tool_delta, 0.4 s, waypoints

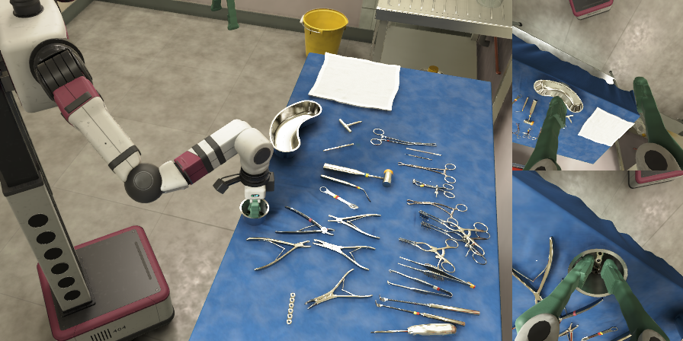R 2 969 832, 0 100 0, -3 0 100, 13. L -82 690 1289, 0 100 0, -44 0 90, 100. Camera 997, 0 71 71, 100 -1 0

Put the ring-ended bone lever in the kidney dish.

R500500494500500500499 L500500500
